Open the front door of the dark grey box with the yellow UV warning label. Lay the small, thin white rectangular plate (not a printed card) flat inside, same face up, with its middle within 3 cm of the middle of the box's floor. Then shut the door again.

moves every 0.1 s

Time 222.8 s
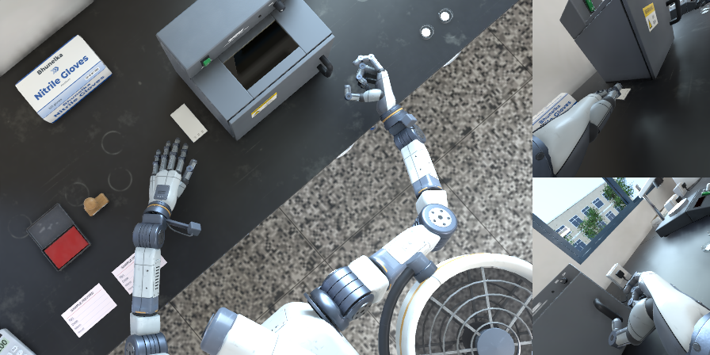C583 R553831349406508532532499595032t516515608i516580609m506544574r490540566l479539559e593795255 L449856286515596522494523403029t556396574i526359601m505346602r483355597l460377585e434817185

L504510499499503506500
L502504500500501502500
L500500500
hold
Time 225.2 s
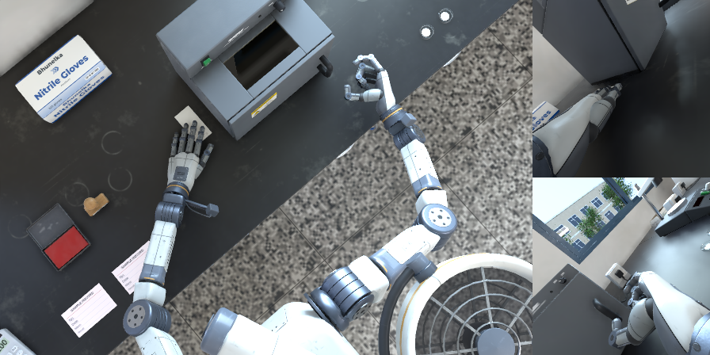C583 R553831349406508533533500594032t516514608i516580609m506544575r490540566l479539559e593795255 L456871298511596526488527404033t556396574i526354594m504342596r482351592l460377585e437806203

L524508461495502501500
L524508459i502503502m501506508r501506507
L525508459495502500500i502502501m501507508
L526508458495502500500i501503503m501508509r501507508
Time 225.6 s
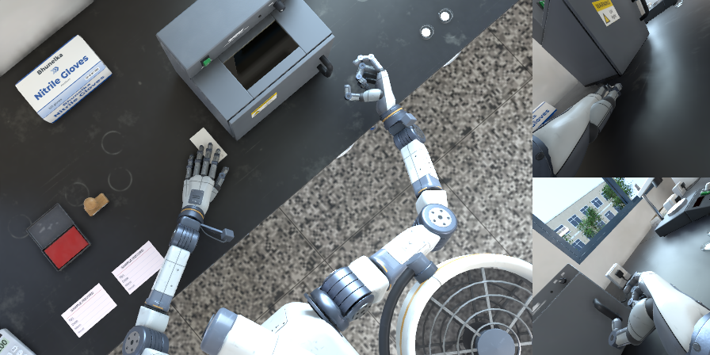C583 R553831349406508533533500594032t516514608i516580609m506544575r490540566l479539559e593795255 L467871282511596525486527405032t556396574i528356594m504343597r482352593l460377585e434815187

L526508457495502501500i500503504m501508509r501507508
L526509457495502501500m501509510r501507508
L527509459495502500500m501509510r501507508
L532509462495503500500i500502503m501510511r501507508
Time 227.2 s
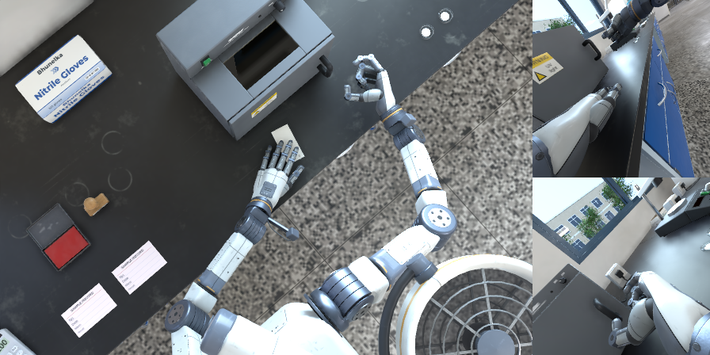C583 R552831349406508533533500594032t516514608i516580609m506544575r490540566l479539559e593795255 L513870288516596524466528410029t556396574i527358598m506348603r483357599l460377585e457818201

L496488496i500499499r500507507e486488510
L485479487m500508507r500506505e470488502
L475472479i500499499m499507506r499500499
L470467475m499495495r499494494
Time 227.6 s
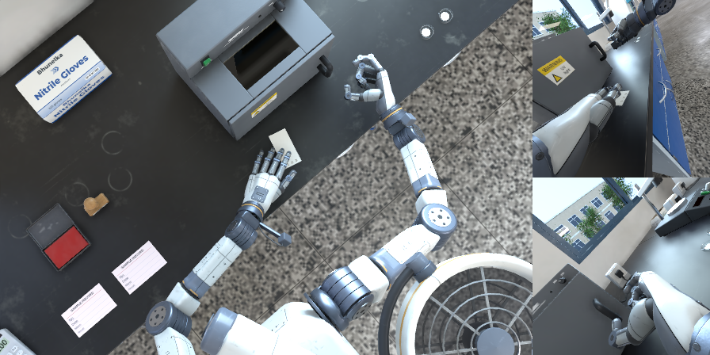C583 R552831349406508533533500594032t516514608i516580609m506544575r490540566l479539559e593795255 L506860281515597519465524409024t556396574i527357597m505358613r483362604l460377585e447815200

L472470477m499491492r499493493
L479479482m499490491r499495495
L486487489m499495494
L493493495
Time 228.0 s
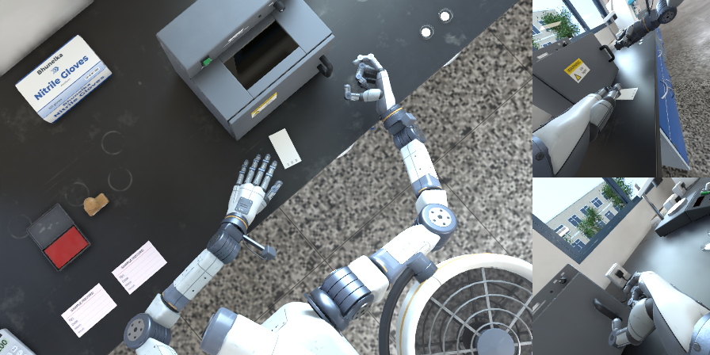C583 R552831349406508533533500594032t516514608i516580609m506544575r490540566l479539559e593795255 L498852274515597518465523409029t556396574i527357597m504348604r482356598l460377585e436813194

Lm500498497
Lm500497497
hold
Lt501500501i500501501
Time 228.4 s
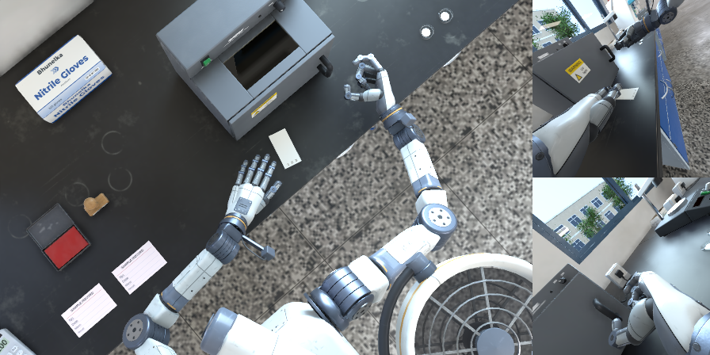C583 R552831349406508533533500594032t516514608i516580609m506544575r490540566l479539559e593795255 L498852274515597518465522409030t556396574i527357597m504346602r482356598l460377585e435812194

Lt515514508i499507508m500503503r500501501
Lt522541526i497520518m500518515r502508508l502502503
Lt506570541i495528522m500531520r503515513l505508509
Lt466588542i496527517m500535517r504531520l509514514
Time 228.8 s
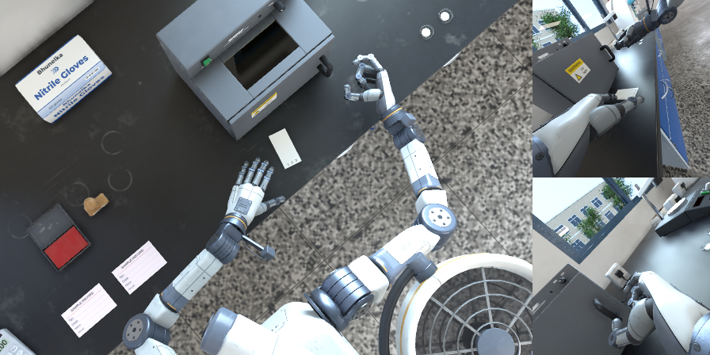C583 R552831349406508533533500594032t516514608i516580609m506544575r490540566l479539559e593795255 L498852274515597518465522409058t574448608i523380617m504371620r485367609l463382591e435812194

Lt445576525m500529509r503522514l509515513
Lt455547507i499509504r502515507
Lt473523498m500508501r501510503l503506504
hold
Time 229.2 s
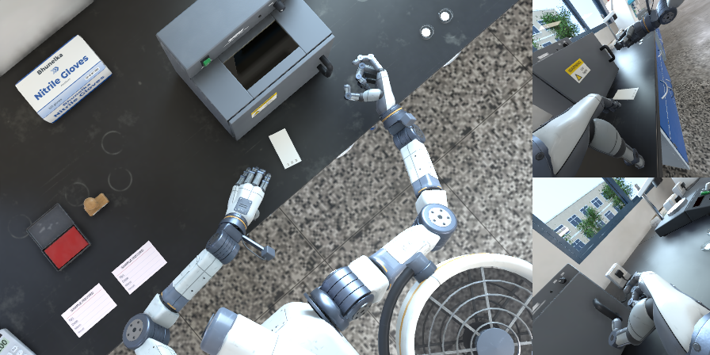C583 R552831349406508533533500594032t516514608i516580609m506544575r490540566l479539559e593795255 L498852274515597518465522409096t520510624i521394624m504393625r487391620l471395602e435812194

R497500501t501505498i500495499 L501497502501501500500t493504499
R488500502 L503487509502503500500
R479500504 L506475518503505499500l501500500
R474501505t501505499i501495499 L508463525505507499500
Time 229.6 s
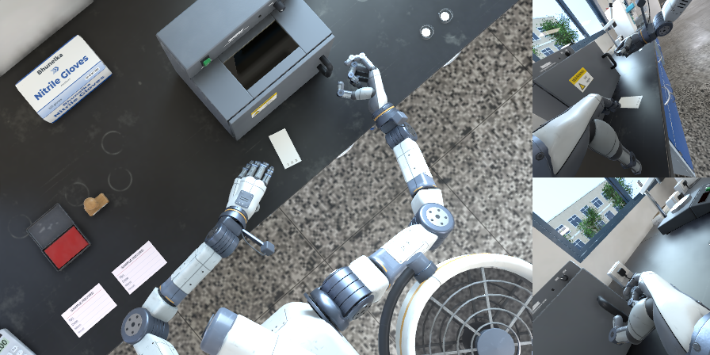C583 R546831351406508533533500594025t516519607i516575608m506544575r490540566l479539559e592796255 L500845280517596520461526412096t515512623i521394624m504394625r487393621l472396602e435809198

R475501505i501495500 L510454528507509499500e497471528
R479501504t500503500i500495500 L511447529508510498500
R485500503i500495500 L510446529507509498500
Rt500501500i501495500 L509446531506507499500e506464526
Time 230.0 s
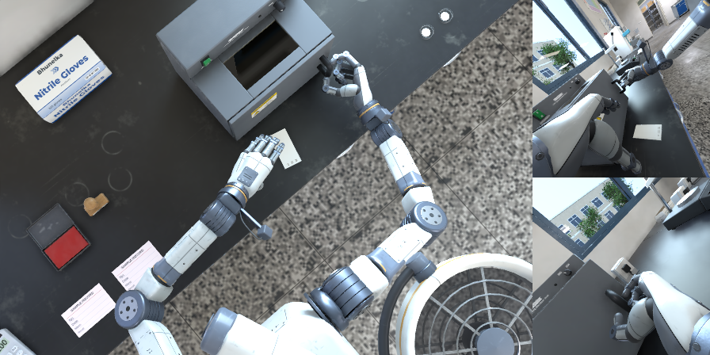C583 R538831352406508533533500595018t517523606i517568608m506544575r490540566l479539559e589800256 L504822293522594528450535421096t515512623i521394624m504394625r487393621l472396602e435796210

R499500500t501503500i501495500 L509449533505504499500e507452528
Rt501504500i501495500 L509450537503502500500e511438529
Rt500504500i500495500 L509456537501499501500e520438526
R500499500t500504500i500495500 L508462535500497502500e529455521
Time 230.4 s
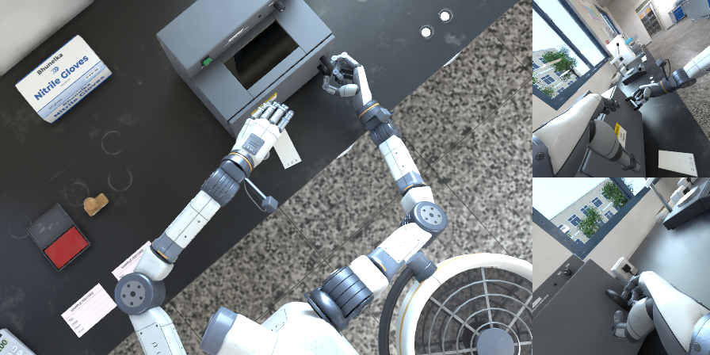C583 R538831352406508533533500594011t517527606i518563608m506544575r490540566l479539559e589800256 L507802309521593531449537423096t515512623i521394624m504394625r487393621l472396602e440772222

R500499500t500503500i500501500 L507471529498496502500e531472515
Rt500503500 L506482520498497501500e526482510
R499499500t500503500i500501499 L504490512499498501500e518487506
R500499500t500504500 L501496505e507494502
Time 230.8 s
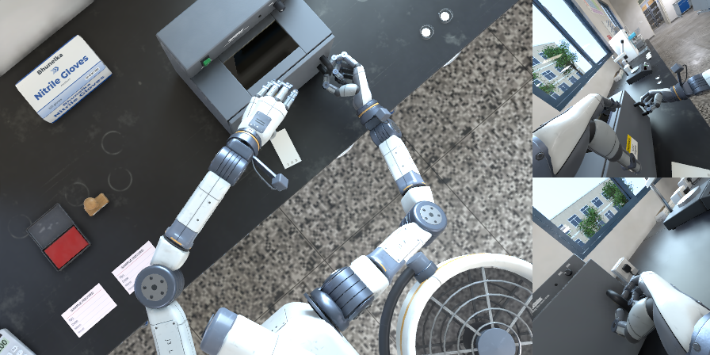C583 R538831352406508533533500595008t517531607i518564608m506544575r490540566l479539559e588799256 L509795317517594529451534420096t515512623i521394624m504394625r487393621l472396602e452762227

Rt500504500 L500500501500499500500e501499500
R500499500
Rt500502500
hold
Rt500498499i500499499
Rt501501498i501495498m500500498r500500499l500500499
Rt501505496i501492497m500500497r500500497l500500497
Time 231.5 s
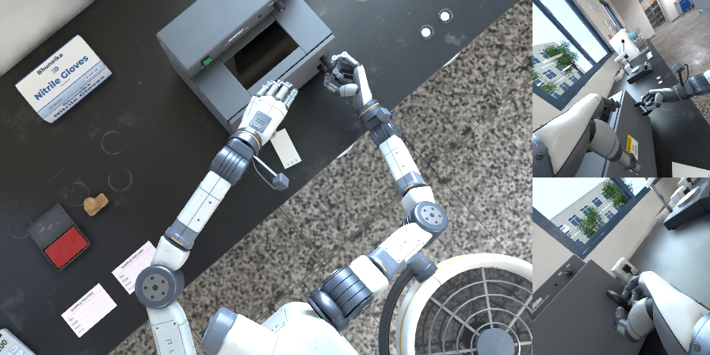C583 R538831352406508533533500594005t517534606i518563607m506544574r490540565l479539559e589799256 L509795317518594530451534420096t515512623i521394624m504394625r487393621l472396602e452762227

Rt501507496i501492496m500500497
Rt501508497i501492497m500500497r500500497l501500497
Rm500500497r500500497l501501498
Rm500500497l501501498
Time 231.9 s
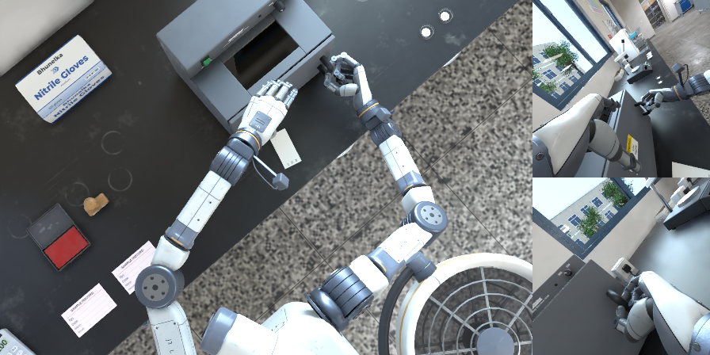C583 R538831352406508533533500594002t518535605i518561607m506544570r490540562l479539555e589799256 L509795317518594529451534420096t515512623i521394624m504394625r487393621l472396602e452762227

Rm500500497r500500497l500500498
Rm500500497l500500498
Rm500500497r500501497l500500498
R501500498
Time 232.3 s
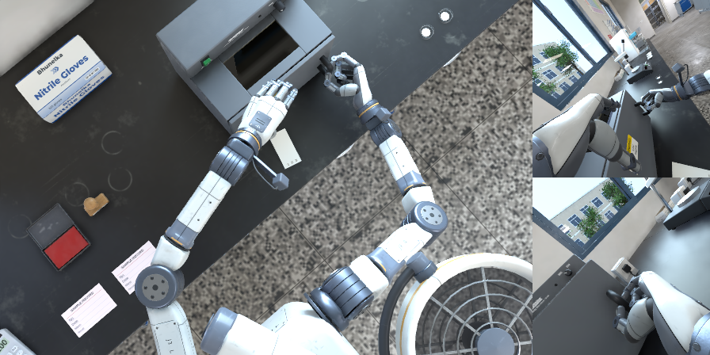C583 R538831352406508533533500594002t518536605i518561607m506544566r490540559l479540553e589799256 L509795317518594529451534420096t515512623i521394624m504394625r487393621l472396602e452762227

R503500495500501500500m500500497l500501499
R506500490500502500500
R510500483500503500500m500501498r500501499l500501499
R513501476500504500500
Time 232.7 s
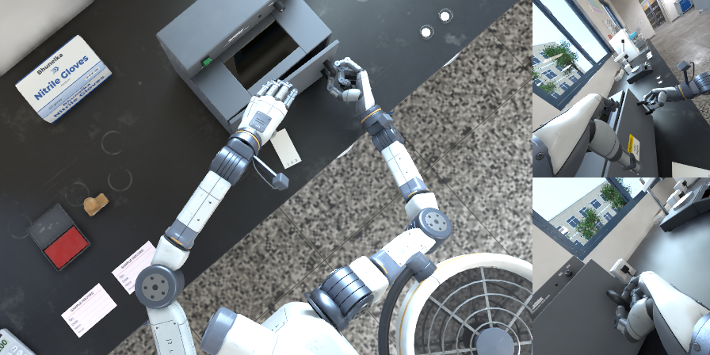C583 R541831348407509535535500594002t518536606i518561607m506544563r490541557l478541552e592800251 L509795317518594529451534420096t515512623i521394624m504394625r487393621l472396602e452762227

R515501469500505500500
R515501464500506500500r499501499l500501499
R514501461500506500500
R511501460500506500500
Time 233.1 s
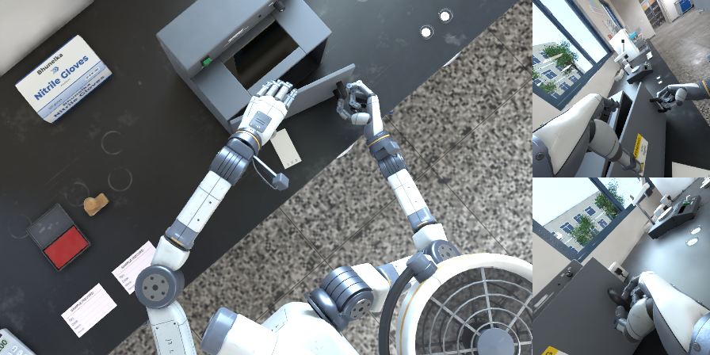C583 R547831334410509543543500590003t518535606i518561606m506545563r490542556l478542551e597802233 L509795317518594529451534420096t515512623i521394624m504394625r487393621l472396602e452762227

R508502460500506500500
R506502461500506501500
R504502467500505501500
R502502475500503500500t500509494r500501500 L500500501
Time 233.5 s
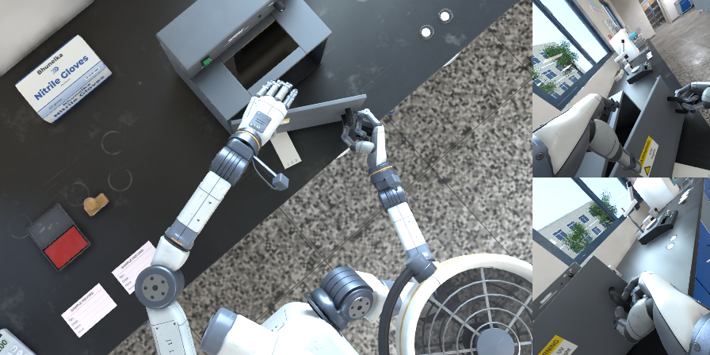C583 R550830318415509551552500586003t518534607i518560606m506545563r490542556l478542551e595805213 L509795317518594529451534420096t515512623i521394624m504394625r487393621l472396602e452762227

R501502483500502500500
R500502489
hold
hold
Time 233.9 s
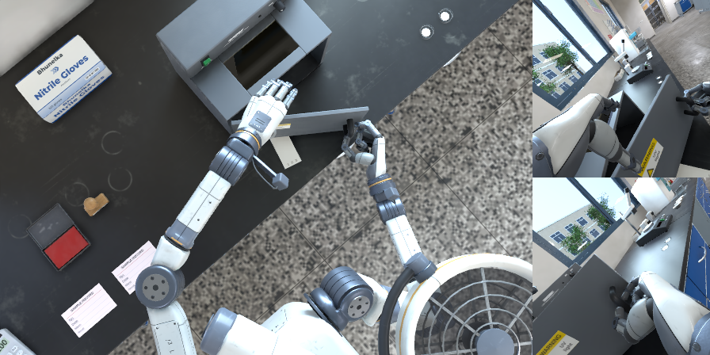C583 R551830313416509553554500584004t519534607i518560606m506545563r490543556l478542551e593805207 L509795317518594529451534420096t515512623i521394624m504394625r487393621l472396602e452762227

hold
R500501500t500506496i501497499 L500505500
Rt500501499i500499500 L500511499
R500500500t500498500i500502500 L500515499
